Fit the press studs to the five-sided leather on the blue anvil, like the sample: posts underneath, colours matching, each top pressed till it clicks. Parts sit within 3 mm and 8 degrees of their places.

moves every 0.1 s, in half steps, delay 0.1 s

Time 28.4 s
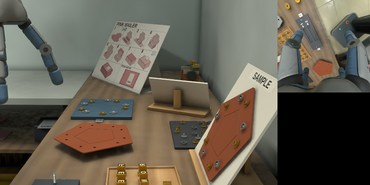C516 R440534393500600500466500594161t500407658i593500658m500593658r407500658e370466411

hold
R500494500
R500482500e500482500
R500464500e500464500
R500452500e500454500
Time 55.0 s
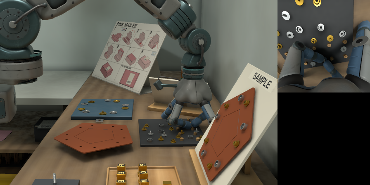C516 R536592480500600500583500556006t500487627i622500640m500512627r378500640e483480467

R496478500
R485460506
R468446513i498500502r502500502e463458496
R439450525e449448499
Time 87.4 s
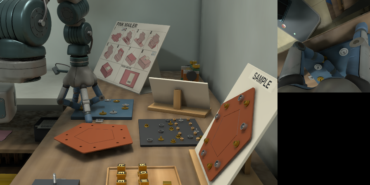C516 R451591521500600500594500534006t500488628i619500643m500513628r381500643e442459493

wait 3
Rt500501500m500501500
Rt500498500m500502500
Rt500496500m500504500
Ri501500499m500503500r499500499
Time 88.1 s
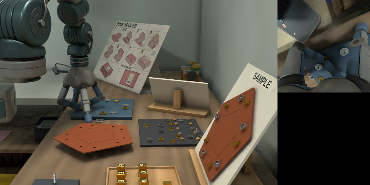C516 R451591521500600500594501534008t500487628i619500643m500514628r381500643e442459493

Ri503500497r497500497
R500494500i504500496r496500496
R500482500r496500496
R509466495500498500500i503500497
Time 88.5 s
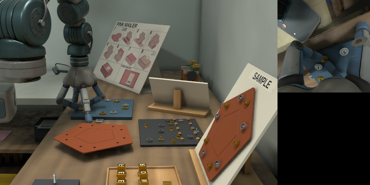C516 R451590521500600500594500534014t500484628i621500641m500516628r379500641e441459493

R525454488500494500500
R549456477500488500500r499500499
R573466466500484500500
R587478458499480498500
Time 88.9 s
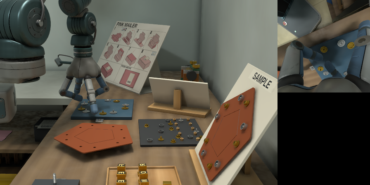C516 R457582518500600500592500538014t500484628i624500638m500516628r377500638e441455484

R595486456499480498500
R596494455500480500500
R595498453500482500500
R595500453499482498500
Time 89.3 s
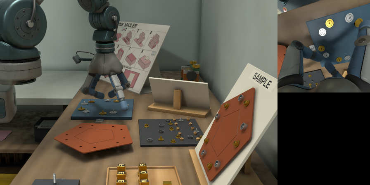C516 R479579508499600500585500553014t500484628i624500638m500516628r376500638e450456475

R595500456499480498500
R595500456499480498500
R595502456499480498500
R594504454499480498500
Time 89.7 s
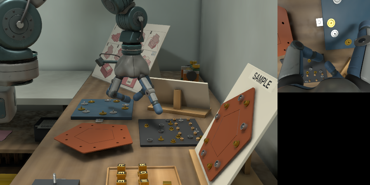C516 R496578499500600500577500563014t500484628i624500638m500516628r376500638e457459471

R595508456500480500500
R586514461500482500500
R569520468499482498500
R546524479501482497500
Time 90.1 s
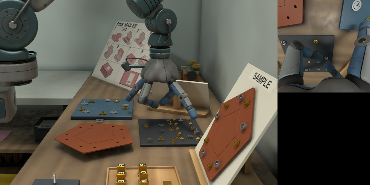C516 R518581489499600500566501575014t500484628i624500638m500516628r376500638e470468468

R522524490501486497500
R507518496499492498500
R500508500499496498500
hold
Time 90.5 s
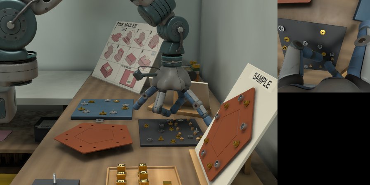C516 R522585487500600500559500581014t500484628i624500638m500516628r376500638e473471467

hold
R500510500
R500524500
R500530500
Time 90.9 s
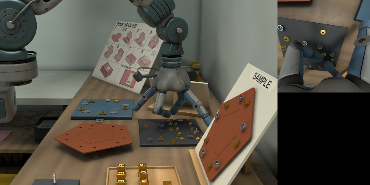C516 R522586487500600500559500581014t500484628i624500638m500516628r376500638e473471468

R500530500e509522500
R500522500
R499514498
hold
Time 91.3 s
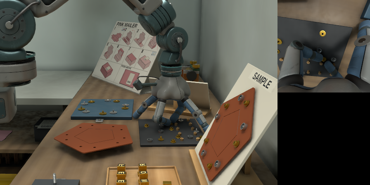C516 R522592487500600500559500581014t500484628i624500638m500516628r376500638e475475468

R500502500i501500500r501500501
hold
Ri499500502
Rt500505500m500495500r499500500
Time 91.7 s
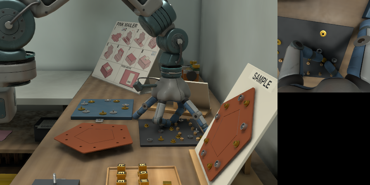C516 R522592487500600500559500581014t500484628i626500637m500516628r376500638e475475468

Ri499500501
Rt500505500i499500501m500495500
Rt500500499m500499499
Rt500501499i497500503m500498498r503500502
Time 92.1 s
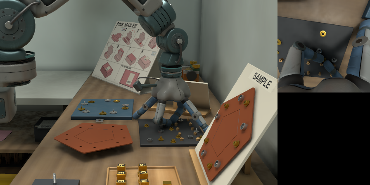C516 R522592487500600500559500581006t500488628i625500637m500513628r375500637e475475468

Ri495500504r505500504
Rt500501499i494500505m500499499r506500505
Ri494500506r506500505
hold
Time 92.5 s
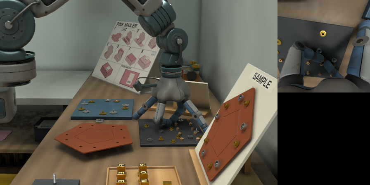C516 R522592487500600500559500581006t500488628i624500638m500513627r377500639e475475468

Ri493500506r506500505
hold
R500502500
R500492500r506500505
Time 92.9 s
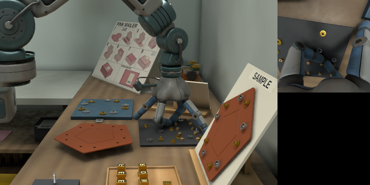C516 R522592487500600500559500581006t500488627i623500639m500513628r378500640e475475468

R498476501i493500506
R491456505i494500505r505500504
R479438512500502500500i496500503r504500503
R455432523500504500500i499500500r502500502
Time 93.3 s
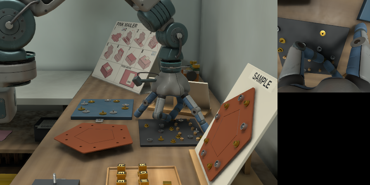C516 R521585488501600500559499581006t500488627i616500645m500513628r384500645e470470467

R434438533500506500500r501500501
R418448542
R412460547499504503500
R411472555499504503500r499500499
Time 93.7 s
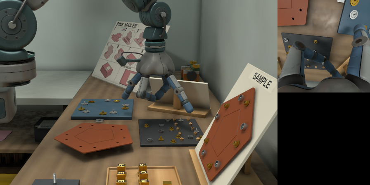C516 R506573495501600500562499579006t500488627i615500645m500513628r386500646e457459468

R415480564499504503500
R425490575501504502500
R435500585501506502500
R449512593
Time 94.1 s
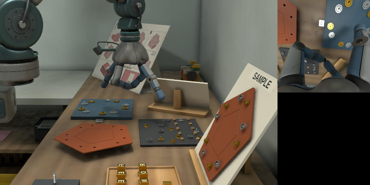C516 R489570509501600500564500577006t500488627i615500645m500513628r385500645e450455475

R461520598500504500500
R472530601500504500500e509528573
R477538598500504500500
R483550588501504502500
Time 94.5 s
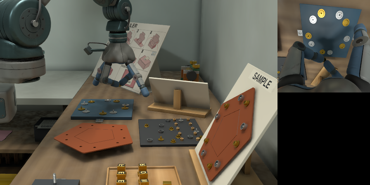C516 R482575530500600499567500574006t500488627i615500645m500513628r385500645e451460490

R485560575503504501500
R491560549502504499500
R496552525502506499500
R500536509
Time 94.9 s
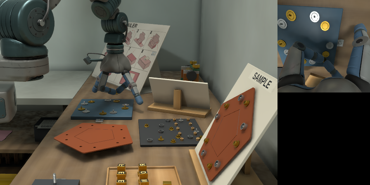C516 R479586544500600499570500572006t500488627i615500645m500513628r385500645e454468503

R501522502
hold
hold
R499500498500502500500
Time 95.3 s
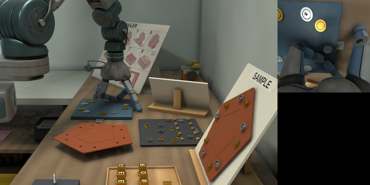C516 R479590544500600500570500571006t500488627i616500645m500513628r384500645e455470505

hold
hold
Rt500500501i499500501m500499499
Rt500500501i500500501
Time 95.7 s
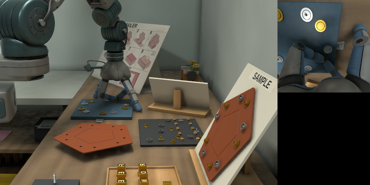C516 R479590544500600500571500570006t500488627i616500645m500513628r384500645e455470505

Rt500499500i499500500m500501500
Rt500497499i501500499m500504500
hold
Ri499500500
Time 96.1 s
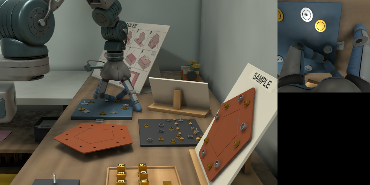C516 R479590544500600500571500570011t500485627i616500644m500515627r384500645e455470505

Ri499500500m500501500
R500490500
R501476497
R503460485i503500499r497500498
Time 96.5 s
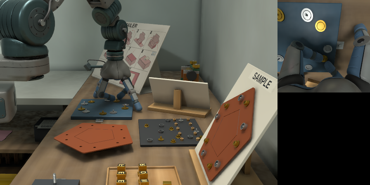C516 R479589544500600500571500570013t500484627i615500644m500516627r384500645e455469504

R504452466500498500500i506500496r495500496
R508456436500490500500i507500495r494500495
R510470412500482500500r495500495
R513484401501472502500i504500497
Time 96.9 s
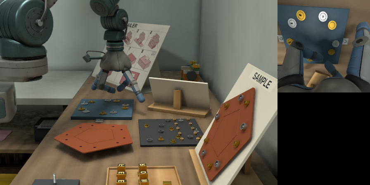C516 R480580532501600501566499575013t500484627i622500640m500516627r379500640e452461491

R515492400499464503500r497500498
R520498401498462501500
R530500403498462501500
R547500412498462501500
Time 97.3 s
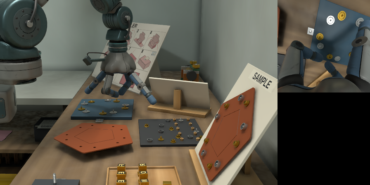C516 R485578511499600501543500590013t500484627i624500638m500516627r376500638e452458477

R564500422499460503500
R579500441501460502500
R591500458500462500500e542530476
R598500474498462501500
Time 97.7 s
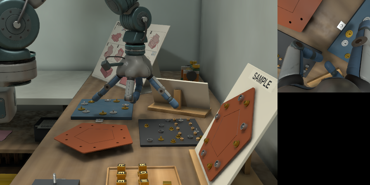C516 R501578497498600501516499599013t500484627i624500638m500516627r376500638e459462469

R602502486498460501500
R603506492500460500500
R598512495499462498500
R582520495499470498500
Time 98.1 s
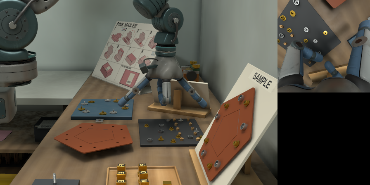C516 R520579495496600500490500599013t500484627i624500638m500516627r376500638e469469470

R561528498499476498500
R534528499
R512522500
R503512501
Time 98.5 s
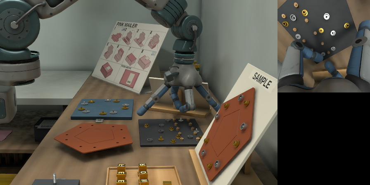C516 R530585494496600499476500597013t500484627i624500638m500516627r376500638e478478472

R500504500502500499500
hold
R500500500500500500500
hold
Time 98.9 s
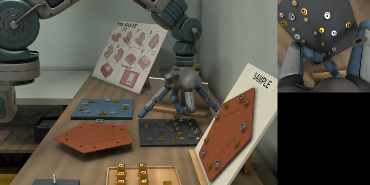C516 R531586494497600500476500597013t500484627i624500638m500516627r376500638e478479472

hold
R500510500
R500522500
R500530500
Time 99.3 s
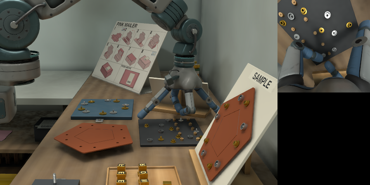C516 R531588494497600499476500597013t500484627i624500638m500516627r376500638e479480473

R500530500
R500522500
R500514500
Ri499500501
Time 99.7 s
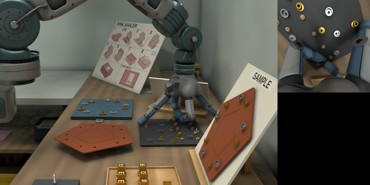C516 R531592494497600499476500597013t500484627i625500637m500516627r375500637e480482473

R497510499
R497510499i498500502
hold
Rt500505500m500495500
hold
Rt500505500m500495500
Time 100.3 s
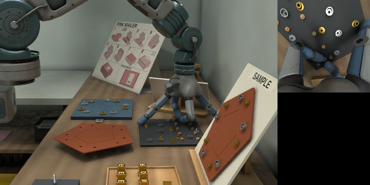C516 R531592494497600499476500597012t500485627i626500636m500516627r374500637e481482473

hold
Rt500501499i497500503m500498498r503500503
Ri494500505r505500505
Rt500501500i493500507m500497498r506500506
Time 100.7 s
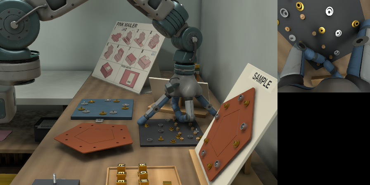C516 R531592494497600499476500597003t500490627i626500636m500512628r374500637e481482473

Ri493500506r507500506
Rr507500507
hold
Rt500501499i493500507r506500506
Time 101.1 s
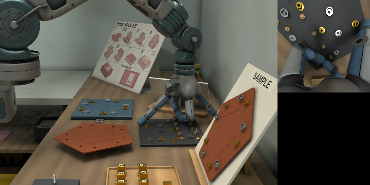C516 R531592494497600499476500597000t500490627i626500637m500510627r375500637e481482473

R500500500r507500507
hold
R500504500i493500507r507500506
hold
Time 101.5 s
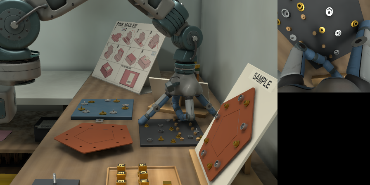C516 R531591494497600499476500597000t500491626i624500638m500509626r377500639e480482473

R500500500
hold
Rr507500505
Rr506500505
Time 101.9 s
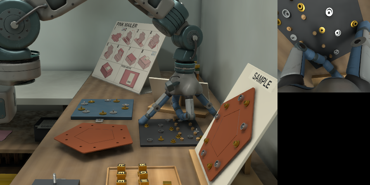C516 R531591494497600499476500597000t500491626i622500640m500509626r380500641e480482473

Ri497500503r505500504
Ri498500502r503500502
Rt500497501i501500500m500503501r501500501
Rt500494501i501500499m500506501r497500498
R500504500t500493501i501500499m500506501r497500497
Ri501500499r497500497
Ri502500498r498500498
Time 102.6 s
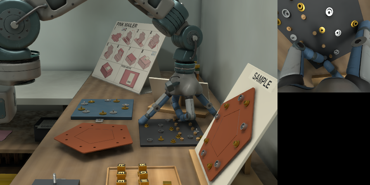C516 R531591494497600499476500597011t500485627i624500639m500514627r377500639e480482473

Rm500501500r498500498
Ri502500498r498500497
Rr500500499
Ri499500500r501500501
Ri499500501
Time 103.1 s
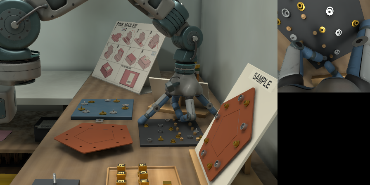C516 R531591494497600499476500597013t500484627i626500636m500516628r375500637e480482473

R500506500
R497518499i499500501
R497520499
R495516498r501500501
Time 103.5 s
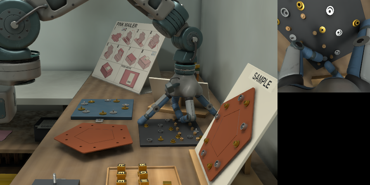C516 R531592494497600500476500597013t500484627i627500635m500516628r374500636e481482473

Ri495500504
hold
Rt500501500i495500505m500499500r504500504
Rt500505500i497500503m500495500r504500504
